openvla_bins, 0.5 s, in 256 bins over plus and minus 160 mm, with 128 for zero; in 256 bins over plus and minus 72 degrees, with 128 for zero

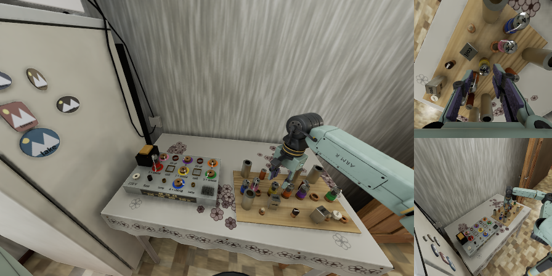R 285 164 547, 0 82 58, -48 -50 72, 41. Base. Head 24 35. Camera 567, 0 -82 -58

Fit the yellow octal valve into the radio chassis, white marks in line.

128 150 147 128 128 128 87 128 128 128 128 128
